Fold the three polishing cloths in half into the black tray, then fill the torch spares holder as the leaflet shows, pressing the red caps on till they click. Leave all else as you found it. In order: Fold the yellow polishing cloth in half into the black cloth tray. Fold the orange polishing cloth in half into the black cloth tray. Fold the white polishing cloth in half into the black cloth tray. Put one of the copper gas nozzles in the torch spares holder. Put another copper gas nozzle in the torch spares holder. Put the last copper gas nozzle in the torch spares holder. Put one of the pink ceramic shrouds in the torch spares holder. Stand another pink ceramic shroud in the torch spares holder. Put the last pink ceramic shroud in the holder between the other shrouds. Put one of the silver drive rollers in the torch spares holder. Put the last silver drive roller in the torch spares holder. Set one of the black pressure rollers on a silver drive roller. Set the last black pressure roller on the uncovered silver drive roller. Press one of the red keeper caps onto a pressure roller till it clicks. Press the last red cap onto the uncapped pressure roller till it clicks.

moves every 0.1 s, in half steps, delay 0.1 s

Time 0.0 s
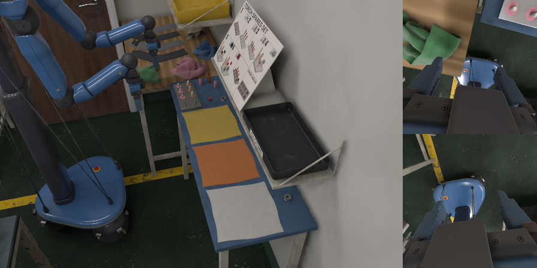C543 R412763590500600500527500404094e342730562 L422765686500600500527500404094e345720671

hold
R500500502500496500500 L498500498500504500500
R502502506500488500494 L496502494500512500494
R504506512500480500500 L494504488500522500500
R506508516500472500497 L492506482500530500497
R508508518500468500500 L490508480500534500500
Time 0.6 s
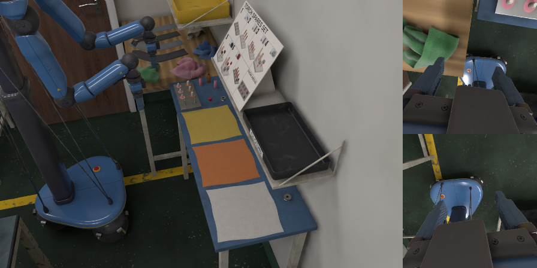C543 R413764592499600499538500407085e342730563 L421766684500600500515500401085e344720670

R508508520500466500496 L492508480500536500496
R508508520500466500500 L492508482500536500500
R508510518500468500496 L490508482500536500496
R506510518500468500500 L490508480500534500500
R506508520502468500497 L490508480500534500497
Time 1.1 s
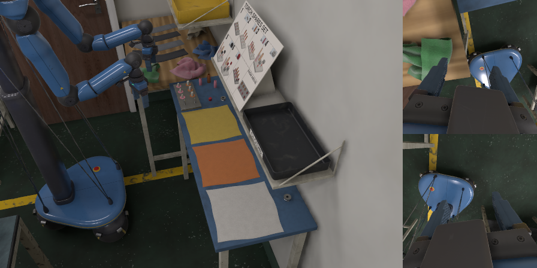C543 R415767597499600499565500424077e345729565 L419768679500600500481500402077e341722668

R508508520502468498500 L490508482500536500500
R508508518500466498496 L490508480500536500496
R506508518500466500500 L490508480500534500500
R506508518500468500496 L490508482500534500496
R508508518500468500500 L490508482500534500500
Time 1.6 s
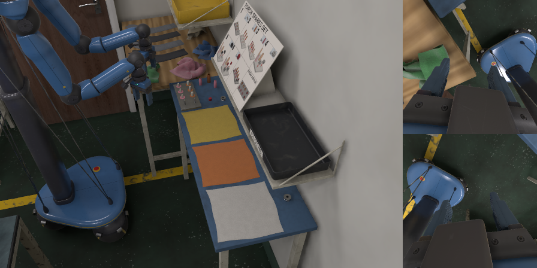C543 R417770602500600500586500448066e348729567 L416770673500600500449500414066e337724666

R508510520500468500496 L490508480500536500496
R508508520500468500500 L492508480500536500500
R506508518500466500497 L492508480500534500497
R506510518500466500500 L490508480498534500500
R508510520500468500496 L490508482498536500496
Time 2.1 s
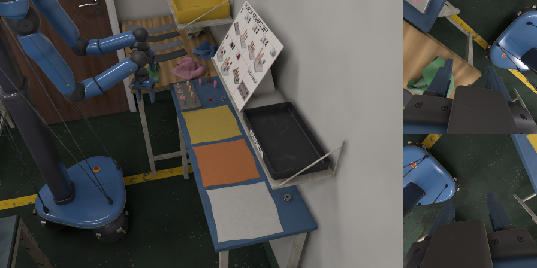C543 R419772608500600499598500478059e351728569 L413773668500600500424500436059e334725664

R508508520502468498500 L492506482500536500500
R506508518502468498496 L492506480500534500496
R506508518500468500500 L490508480500534500500
R508508518500466500500 L490508480500536500500
R506506516500472500500 L492506484500530500500
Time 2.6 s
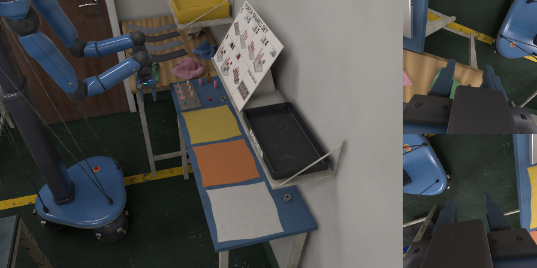C543 R422775613500600500600500509051e353727571 L411775663500600500406500465051e332726663

R504506512500482500500 L494504490500520500500
R502504506500490500500 L496502494500510500500
L498500498500504500500
R500498500
L500500500
hold
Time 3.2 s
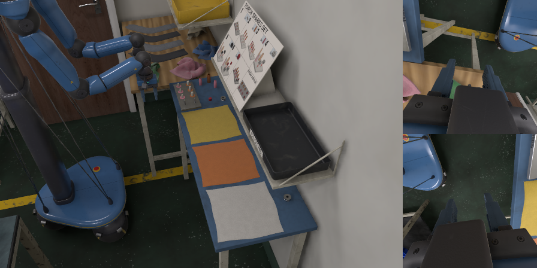C543 R422776615500600500598500522051e355726573 L410776661500600500402500478051e330726662

B501498500
B505493500
B511487501
B516480501
B521474501
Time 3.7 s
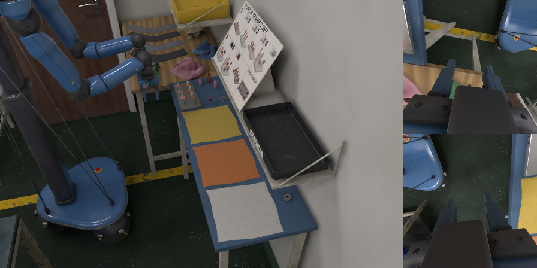C543 R426775613500600500598500522051e358726571 L413776659501600500402500478051e333726660

B525469501
B528465501
B530461501
B533459502
B534457502
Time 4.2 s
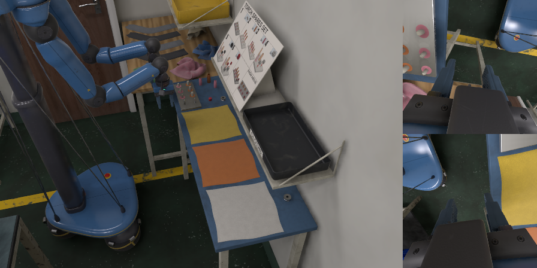C543 R446776599500600500598500522051e376726558 L433776644500600500403500478051e351726647

B535456502
B535456502
B534458501
B531460501
B529463501
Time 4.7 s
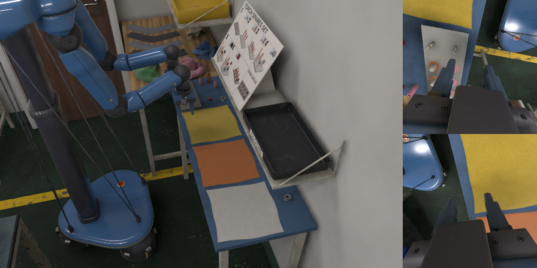C543 R471776581500600500597500523051e402726540 L458776627500600500403500477051e376726629

B526468502
B522473501
B518478501
B513483501
B508489500
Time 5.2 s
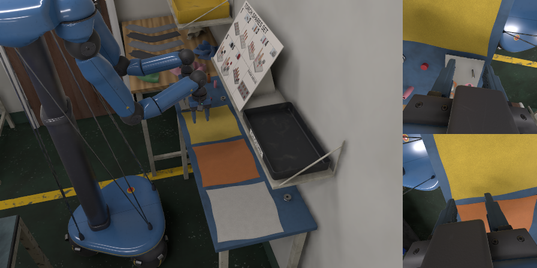C543 R488776571500600500597500523051e420726528 L474776616500600500403500476051e393726617

hold
hold
hold
hold
hold
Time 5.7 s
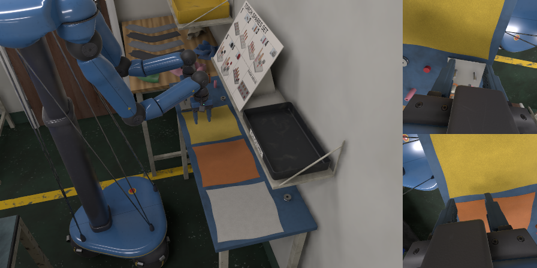C543 R488776569500600500597500523051e422726526 L475776615500600500403500477051e396726615

hold
hold
hold
hold
hold
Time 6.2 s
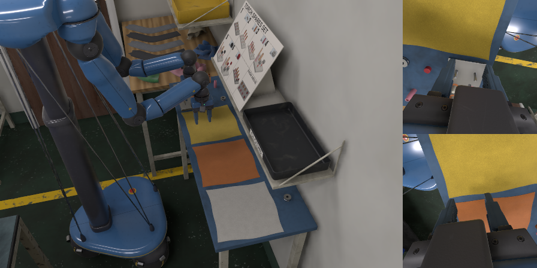C543 R489776569500600500597500523051e422726526 L476776615500600500403500477051e396726615

R504508500 L506508502
R512518498 L516518502
R522530498 L528530502
R526538498 L534538504
R526542500 L534540506
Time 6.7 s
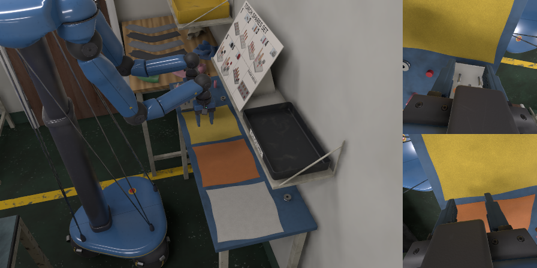C543 R492781569500600500597500523051e424726527 L480781615500600500403500476051e399725615

R526542502 L530542506
R526542502 L530542504
R526542502 L530542504
R526544504 L528544504
R526542504 L526544504
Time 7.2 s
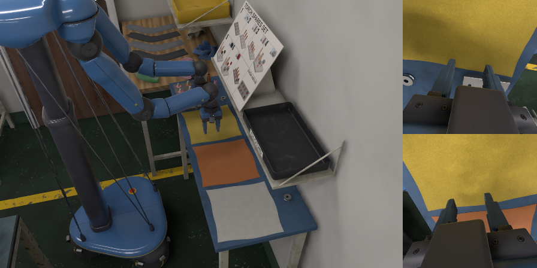C543 R499793569500600500597500523051e430723529 L488793617500600500403500477051e409721615

R520534504 L520532504
R514522504 L512520504
R506508502 L504510502
hold
hold
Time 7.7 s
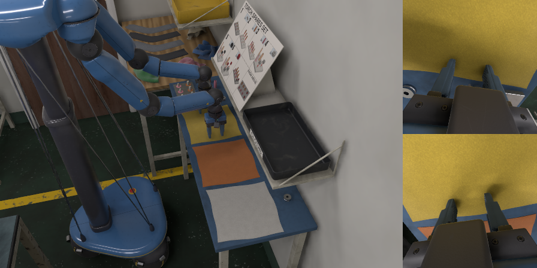C543 R504800570500600500597500523051e437720532 L492800617500600500403500477051e416717616

hold
R500500500
R500502500 L500502500
R500504500 L500506500
R500506500 L500506500
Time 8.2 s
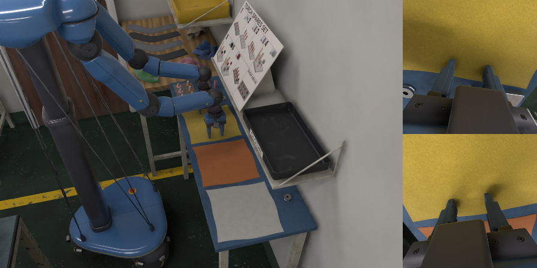C543 R503800570500600500597500523051e436720532 L492800617500600500403500477051e416717616

R500506500 L500506500500500500497
R500506500500500500497
hold
L500506500500500500509
hold
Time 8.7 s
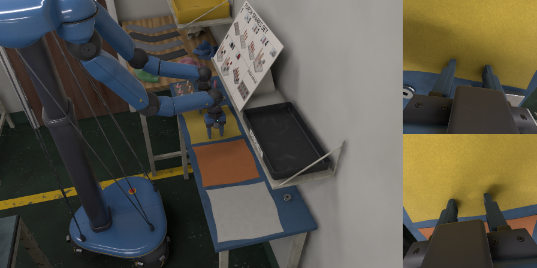C543 R503801570500600500597500523049e437720532 L492801617500600500403500476049e417717616

L500508500
hold
L500506500
R502508500
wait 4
R500506500500500500495 L500506500500500500494
hold
L500508500
hold
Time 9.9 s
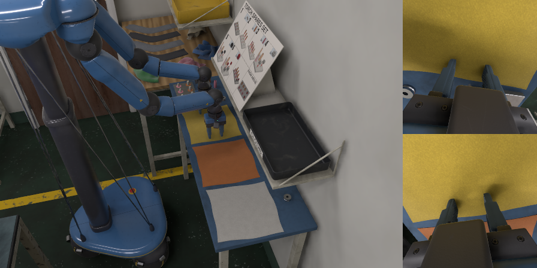C543 R503801570500600499597500523049e437720533 L492801617500600500403500476045e416717616

R502508500
L500506500
R502508500502500500494 L500506500498500500494
R502506500
hold
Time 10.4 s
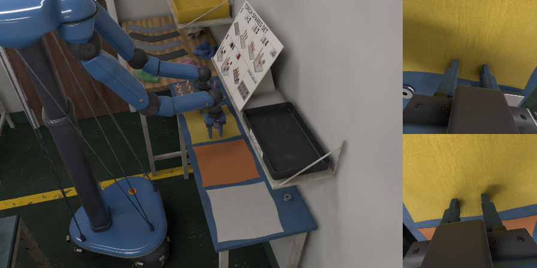C543 R503801570500600500597500523040e437720532 L492801617500600500403500476039e416717616

L502508500
R502506500500500498494 L502508500500500500494
L502506500
hold
R502508500
R502508500500500500494 L500506500500500500495
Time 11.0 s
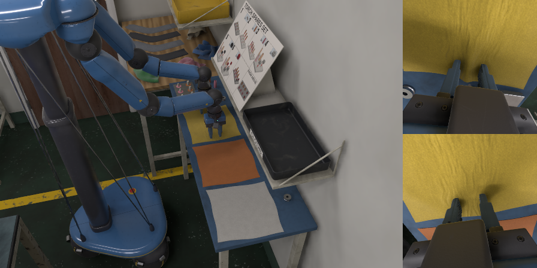C543 R503801570500600500597500523034e437720532 L492801617500600500403500476034e416717616

R502506500
L502508500
hold
R504506500500498500495 L502508502500500500494
L502506502
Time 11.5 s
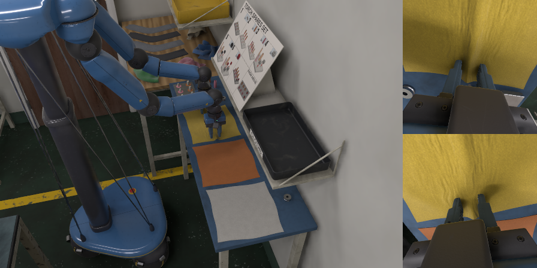C543 R503801570500600500597500523029e437720532 L492801617500600500403500476030e416717616

hold
hold
R502506500502500498494 L500508500500502500494
hold
R502506500500500500500
